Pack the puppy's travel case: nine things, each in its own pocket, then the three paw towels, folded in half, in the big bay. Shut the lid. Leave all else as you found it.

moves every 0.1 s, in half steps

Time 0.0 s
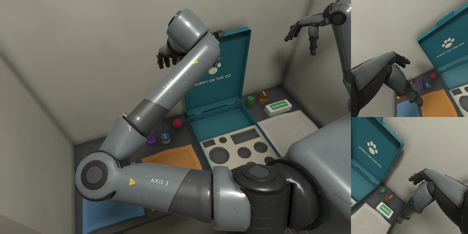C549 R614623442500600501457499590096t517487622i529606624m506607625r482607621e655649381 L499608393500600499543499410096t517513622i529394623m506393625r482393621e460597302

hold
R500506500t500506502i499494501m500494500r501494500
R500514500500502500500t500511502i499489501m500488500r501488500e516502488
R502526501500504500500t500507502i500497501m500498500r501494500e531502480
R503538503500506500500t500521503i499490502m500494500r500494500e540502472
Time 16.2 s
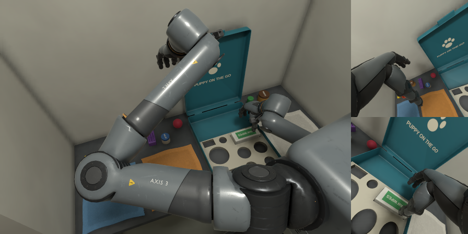C549 R570692410500600500469500595077t517500624i528593625m506593625r483594621e647670335 L498608393500600499543499410096t517513622i529394623m506393625r482393621e460597302

R547478560e512496529
R551484565500502500500e516494530
R553486568
R553488568
R553486568
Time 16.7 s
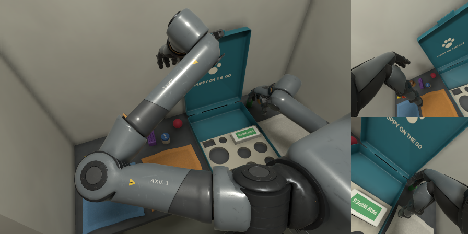C549 R583687428500600499469501595080t517498624i528594625m506595625r483595621e650669344 L498608393500600499543500410096t517513622i529394623m506393625r482393621e460597302

R553486568
R553486568
R550488563
R547488560
R541490552
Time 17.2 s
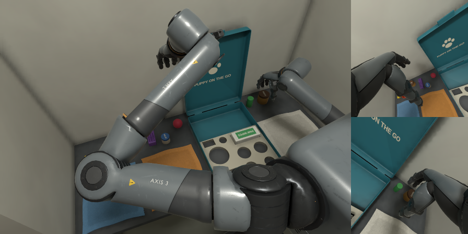C549 R597684445500600499469501595080t517498624i528594625m506595625r483595621e654665353 L498608393500600499543500410096t517513622i529394623m506393625r482393621e460597302

R534490541502502501500
R526492531
R516496522
R507498511
hold
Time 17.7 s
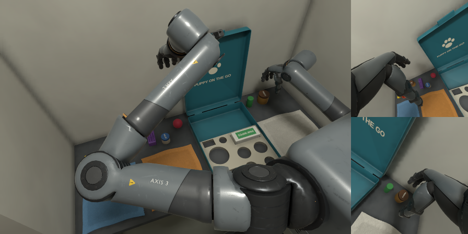C549 R603682453499600500470500595080t517498624i528594625m506595625r483595621e655664358 L498608393500600499543499410096t517513622i529394623m506393625r482393621e460597302

hold
R500500500
hold
Lr500502500
Lr502520501
Lr504551488
Lr505562459
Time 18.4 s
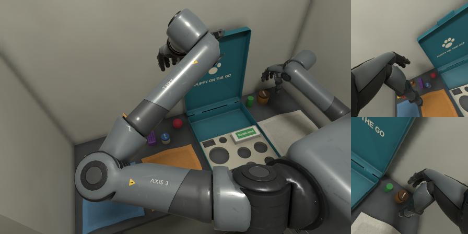C549 R603682453500600500470500595080t517498624i528594625m506595625r483595621e655664358 L498608393500600499543499410096t517513622i529394623m506393625r484417621e460597302

Lr503544450
hold
Lr500502485
Lr500501494
L500502500t500497501i500502501m500503500r500499495
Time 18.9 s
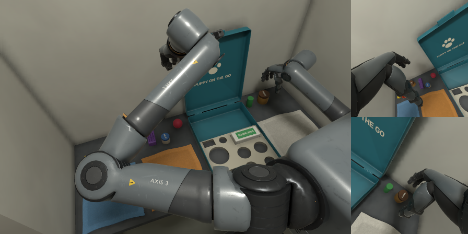C549 R603682453500600500470500595080t517498624i528594625m506595625r483595621e655664358 L498608393500600499543499410096t517513622i529394623m506393625r487461571e460597302

L498510501t500492502i499508501m500508500
L494520505t500488502i499511501m500512500
L489532507500502500500t500489501i499512500m500512500
L485544508t500489500i499510500m500512500
L482556511500502500500t500492501i500504501m500504500r500500499
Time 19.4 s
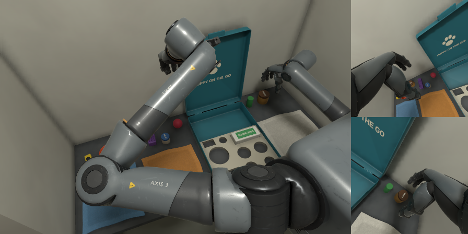C549 R603682453499600500470500595080t517498624i528594625m506595625r483595621e655664358 L496615394500600499543499410074t517499624i528409625m506408625r487460567e460599300

L479566515500504500500t500501500i500502500m500501500r500499500
L478572516500504500500t500498500i500502500m500502500r500500501
L476576516502504501500t500490500i500504500m500507500r500500499
L477578514502504501500t501472498i499511500m500514498r500500497
L477578514500504500500t500502499i500501500m500501500r500501500
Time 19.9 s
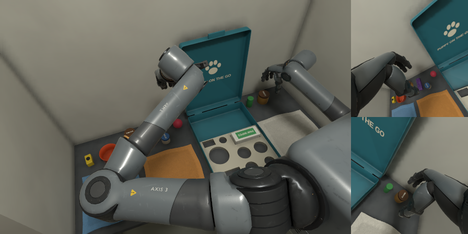C549 R603682453499600500470500595080t517498624i528594625m506595625r483595621e655664358 L490634399500600500539500408053t517486624i527415625m506417624r487459565e460607295

L476576516500504500500t500508499i500497499m500496500r500500501
L478576516502504501500m500493501r500500502
L478578516e504524493
L476578516500504500500
L475576515t500501500
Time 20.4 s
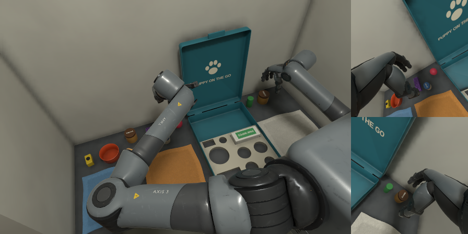C549 R603682453500600500470500595080t517498624i528594625m506595625r483595621e655664358 L484656403500600500536500407064t517493623i527412624m506413625r487460567e461615294

L476578516500504500500
L476576516502504501500
L477576514502504501500
L479572515
L480570513500502500500
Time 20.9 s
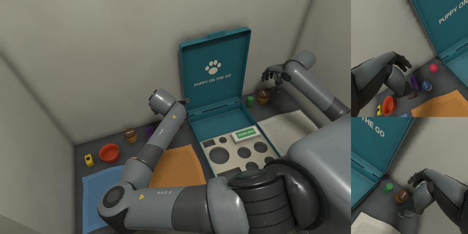C549 R603682453500600500470500595080t517498624i528594625m506595625r483595621e655664358 L478677407500600500532500405065t517494623i527412624m506413625r487460567e464624295

L482558511500504500500
L484548510
L489536507
L494526505
L495512503
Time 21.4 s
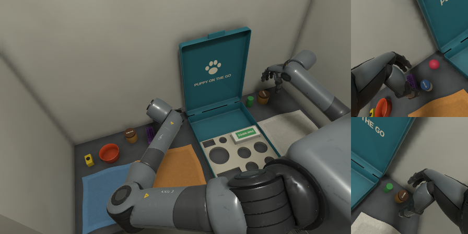C549 R603682453500600500470500595080t517498624i528594625m506595625r483595621e655664358 L474689410500600500530499405065t517494623i527412624m506413625r487460567e467629297

hold
L500500500
hold
Lt500499500i500502500
L500506500t500498500m500501500
L500514500
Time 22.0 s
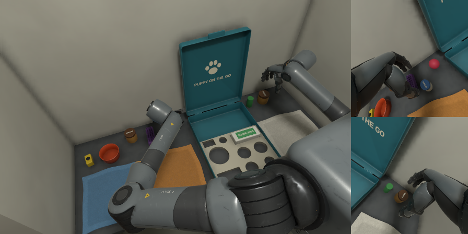C549 R603682453500600500470500595080t517498624i528594625m506595625r483595621e655664358 L474690410500600500530500405063t517493623i527414624m506413625r487460567e467629297

L502524501500502500500t500499500e503506503
L501532502e505508506
L499540502e509516505
L499548502e513522506
L501552502e515524506
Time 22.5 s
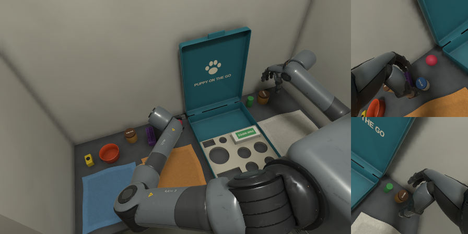C549 R603682453500600500470500595080t517498624i528594625m506595625r483595621e655664358 L474701411500600500530500404062t517493623i527414624m506413625r487460567e469633299

L502554501e517524507
L502554501e517524507
L502552501e517524507
L500544500e515520506
L500534500e511516503
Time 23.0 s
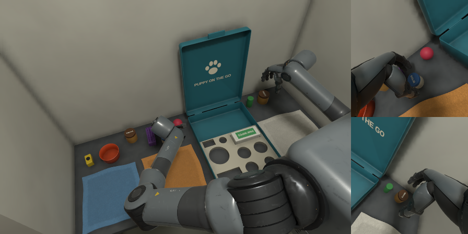C549 R603682453500600500470500595080t517498624i528594625m506595625r483595621e655664358 L475714411500600500529500404062t517493623i527414624m506413625r487460567e473639301

L500526500e510512503
L501520498e508508502
L501510498
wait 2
Lt500497500i500504500m500503500
Lt500495500i499506500m500505500
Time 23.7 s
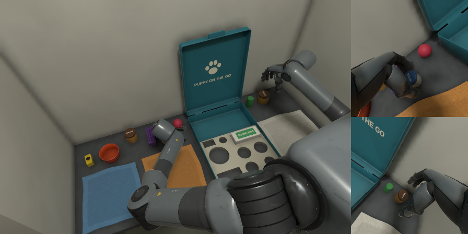C549 R603682453500600500470500595080t517498624i528594625m506595625r483595621e655664358 L475718411500600500529500404061t517492623i527415624m506414625r487460567e475641302

Lt500495500i499506500m500505500
Lt500495500i499505500m500505500
Lt500496500i500505500m500505500
Lt500496500i500505500m500505500
Lt500496500i500504500m500505500
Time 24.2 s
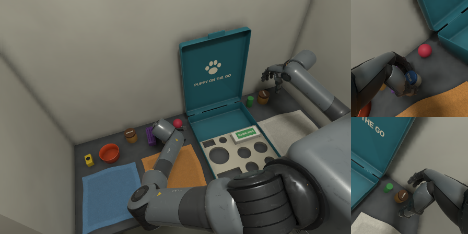C549 R603682453500600500470500595080t517498624i528594625m506595625r483595621e655664358 L475718411500600500529500404046t517485624i526424624m506422625r487460567e475641302

Lt500496500i500504500m500505500
Lt500496500i500504500m500505500
Lt500496500i500504500m500505500
Lt500496500i500504500m500505500
Lt500498500i500500501m500501500
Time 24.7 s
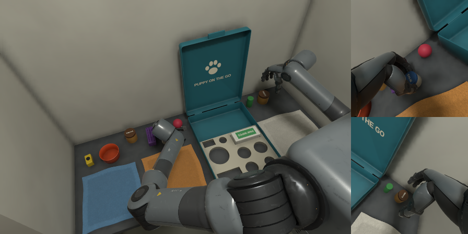C549 R603682453500600500470500595080t517498624i528594625m506595625r483595621e655664358 L475718411500600500529500404037t517482624i526428625m506429625r487460567e475641302

Lt500494499i500501500m500502499r500500498
Lt500490498i500503499m500504498r500500497
Lt500490498i500504499
Lt501489498i500506499m500507498r500500497
Lr500500497
Lr500500497
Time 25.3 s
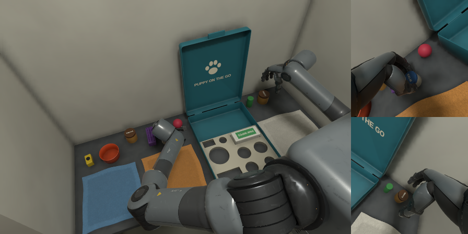C549 R603682453500600500470500595080t517498624i528594625m506595625r483595621e655664358 L475718411500600500529500404035t517480623i526428625m506429625r487460562e475641302

Lr500500497
hold
Lm500506499r500499497
L500498500
L500488500
L500476500m500506498r500499498
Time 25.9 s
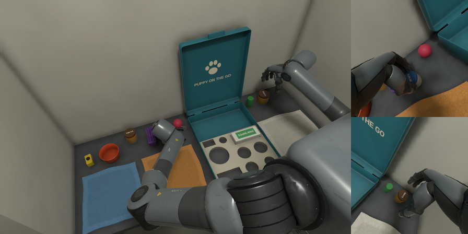C549 R603682453500600500470500595080t517498624i528594625m506595625r483595621e655664358 L475717411500600500530500404035t517480623i526428625m506429625r487459558e475640301

L502462499
L505450497499500502500
L507436496
L510430495t500493499i500504499m500504499r500499500
L521436492t500492499m500505499
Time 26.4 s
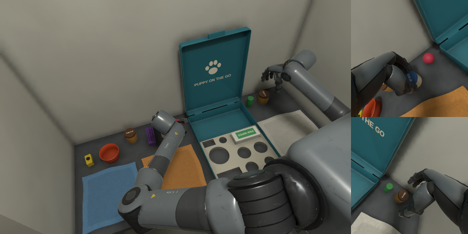C549 R603682453500600500470500595080t517498624i528594625m506595625r483595621e655663358 L476702410499600500530500404035t517480623i526429625m506429625r486458556e470635298

L535446488500504500500t501490499i500505499
L549462481500510500500t501489498m500506498e488482486
L563478477500514500500e491488487
L574490474500516500500
L579496473498518499500
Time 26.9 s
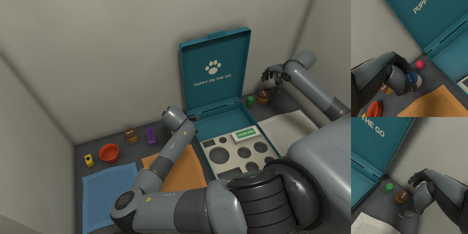C549 R603682453500600500470500595080t517498624i528594625m506595625r483595621e655664358 L491693405499600501521501402035t517480623i526429624m506429625r486457556e468632294

L581500472498518499500
L583500473500518500500t501492499i500504499m500504499
L584502471500516500500
L584502471500516500500
L583500473501518498500t500492499
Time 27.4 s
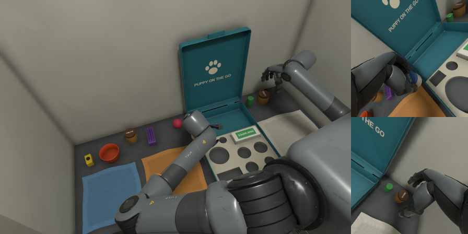C549 R603682453500600500470500595080t517498624i528594625m506595625r483595621e655664358 L514693397499600501504501400035t517481624i526429624m506429625r486457556e470636293

L582502470498518499500
L582502470498516499500e511514512
L583500473498516499500
L583500473500518500500
L582502470500518500500
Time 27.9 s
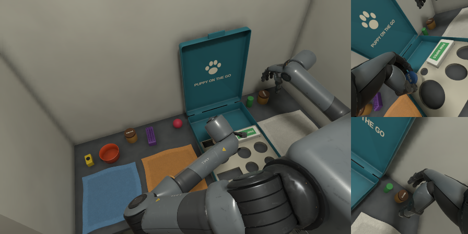C549 R603682453500600500470500595080t517498624i528594625m506595625r483595621e655664358 L537693389499600500488500401035t517481624i526429624m506429625r486457556e474641296

L584500471501516498500
L584500471499516498500
L584500471498518499500
L583500473500518500500
L583500473500516500500e529522528
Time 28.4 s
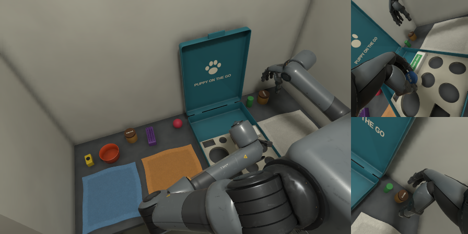C549 R603682453500600500470500595080t517498624i528594625m506595625r483595621e655664358 L560693381499600500472500404035t517481624i526429624m506429625r486457556e481648301

L582500470500516500500e531520530
L582500470500518500500t501491499
L581502472499518498500
L574506474499516498500
L563512479500514500500
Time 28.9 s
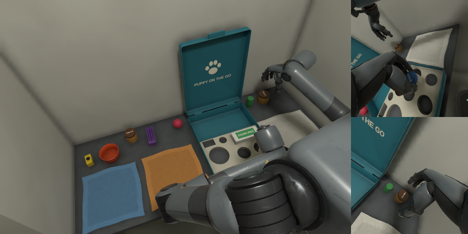C549 R603682453500600500470500595080t517498624i528594625m506595625r483595621e655664358 L582694373500600500457500410035t517481624i526429624m506429625r486457556e491654308

L539526487
L516538494
L503536497
L501528498
L500516500
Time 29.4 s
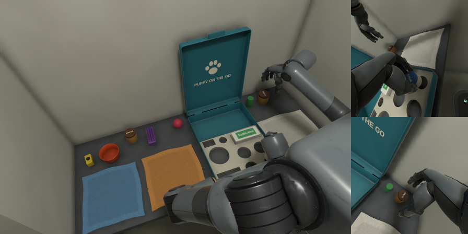C549 R603682453500600500470500595080t517498624i528594625m506595625r483595621e655664358 L587702371499600500454500411035t517481624i526429624m506429625r486457556e495657308

hold
hold
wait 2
L501502498
L503504497
L503508497
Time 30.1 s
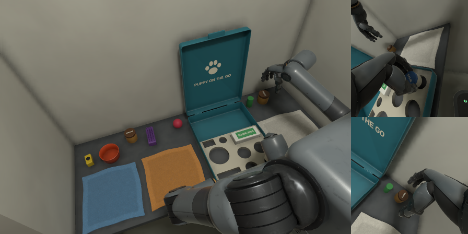C549 R603682453500600500470500595080t517498624i528594625m506595625r483595621e655664358 L587703371500600500454500411035t517481624i526429624m506429625r486457556e495658307

L503508497
L504508495
L504508495
L503508497e499498504
L502510499
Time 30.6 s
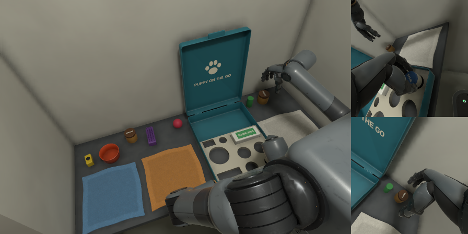C549 R603682453500600500470500595080t517498624i528594625m506595625r483595621e655664358 L588706370500600500454500411035t517481624i526429624m506429625r486457556e496658307

L500510500
L500510500
L500510500
L500510500
L500510500
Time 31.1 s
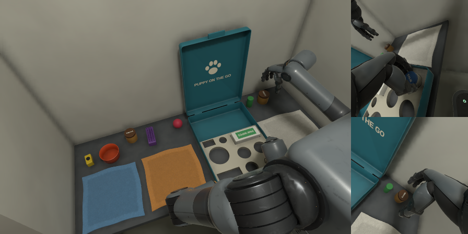C549 R603682453500600500470500595080t517498624i528594625m506595625r483595621e655664358 L588708370500600500454500411035t517481624i526429624m506429625r486457556e496658307

L500510500
L501510498
L501510498
L500510500
L498510499
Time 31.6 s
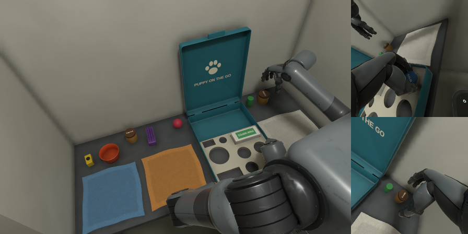C549 R603682453500600500470500595080t517498624i528594625m506595625r483595621e655664358 L588711370500600500454500411035t517481624i526429624m506429625r486457556e497659306

L498508499
L500500500t501489498m500505498
Li500505499
hold
hold
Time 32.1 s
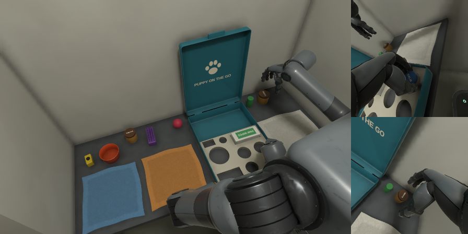C549 R603682453500600500470500595080t517498624i528594625m506595625r483595621e655664358 L588712370500600500454500411035t517480624i526429624m506429624r486457556e497659306

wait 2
Lt501491499i500504500m500505499
L498500499t500496500i500502500m500502500
Lt500501500i500499500m500499500
Lt500501500
Lt500502500i500498500m500498500
Lt500502500i500498500m500498500
Lt500504500i500495500m500495500
Lt500504500i501495500m500493500r500501504
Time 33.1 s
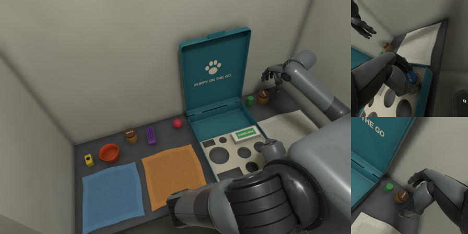C549 R603682453500600500470500595080t517498624i528594625m506595625r483595621e655664358 L588712370500600500454500411044t517484624i526424625m506424625r486457556e497659306

Li500495500r500501505
Lm500497500r500501505
Lr500501505
Lr500501505
Lr500501504
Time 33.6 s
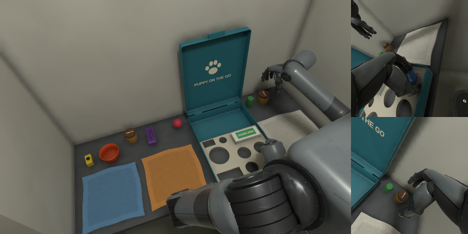C549 R603682453500600500470500595080t517498624i528594625m506595625r483595621e655664358 L588712370500600500454500411050t517487624i527420625m506420625r487459565e497659306

hold
hold
L500488500
L500476500
L500462500
L499450502
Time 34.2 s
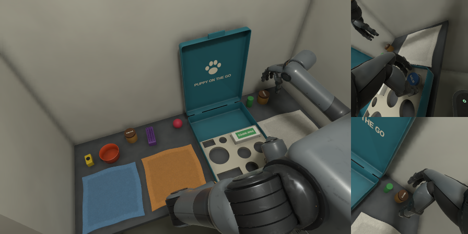C549 R603682453500600500470500595080t517498624i528594625m506595625r483595621e655664358 L588707370500600500454500411050t517487624i527420625m506420625r487459566e496658306

L494442505
L485440508t500503500i500497500m500497500
L467450513498494499500t500508500i501492500m500492500e475480507
L448466520498488499500t500509500i501491500m500492500e468478497
L429482527500484500500t500506500m500494500e463480483
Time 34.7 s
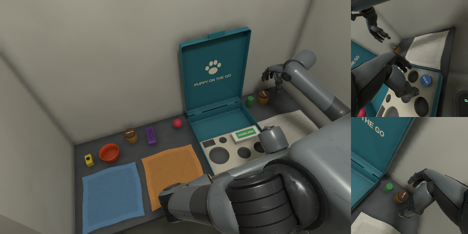C549 R603682453499600500470500595080t517498624i528594625m506595625r483595621e655663358 L581693373500600500458500409063t517493624i527413625m506413625r487459566e491654308

L420492530500482500500i500498500e461480476
L416496531500482500500e462478474
L417496532500482500500e466476475
L417498532500480500500e467476478
L415496533502480501500
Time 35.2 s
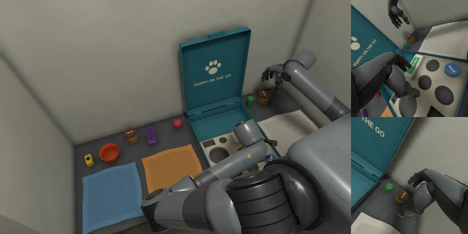C549 R603682453499600500470500595080t517498624i528594625m506595625r483595621e655664358 L559692381501600499475500403068t517495624i527411625m506411625r487459566e481648301

L415496533501482502500
L417496532499482502500
L417496532500482500500
L416496531500482500500
L416496531500482500500
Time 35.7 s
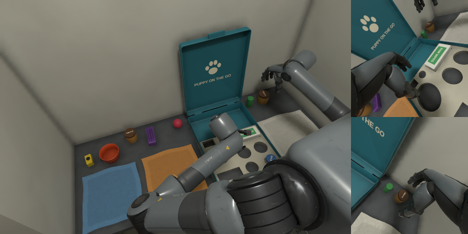C549 R603682453499600500470500595080t517498624i528594625m506595625r483595621e655664358 L536691390500600500492500400068t517495624i527411625m506411625r487459566e474642296

L417496532500482500500
L421498535500482500500e485478500
L424498538502482501500
L428498545501482502500
L434500553499484502500
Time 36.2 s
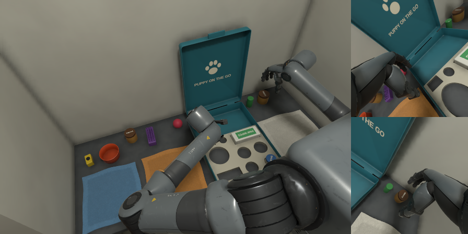C549 R603682453500600500470500595080t517498624i528594625m506595625r483595621e655664358 L514690401500600500509500400068t517495624i527411625m506411625r487459566e471637297

L442502562500486500500
L446504567500486500500
L450506571500486500500
L449506572502488501500e516494553
L452506571502488501500e517492555
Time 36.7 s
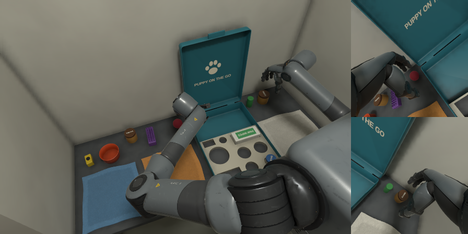C549 R603682453500600500470500595080t517498624i528594625m506595625r483595621e655664358 L499691419501600499522499402068t517495624i527411625m506411625r487459566e474636309

L455510568500486500500
L465526554500490500500
L476540537502494501500
L488550519
L496550507
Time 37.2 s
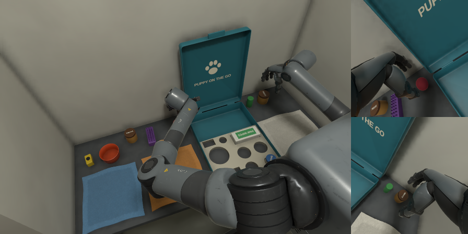C549 R603682453500600500470500595080t517498624i528594625m506595625r483595621e655664358 L490699433501600499529499404068t517495624i527411625m506411625r487459566e481638320

L500542500
L500530500
L500516500
hold
hold
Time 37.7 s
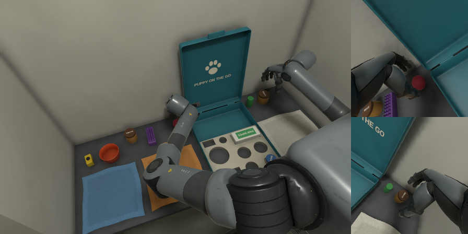C549 R603682453500600500470500595080t517498624i528594625m506595625r483595621e655664358 L490706433500600500529500404068t517495624i527411625m506411625r487459566e483640321

hold
L500506500
L500514500500498500500
L500520500
L500524500
L501532498
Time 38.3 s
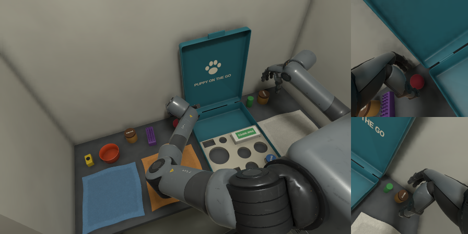C549 R603682453500600500470500595080t517498624i528594625m506595625r483595621e655664358 L490710433500600500530500405068t517495624i527411625m506411625r487459566e485642321

L502536499499500502500
L501534498
L502528501
L500522500
L502514501
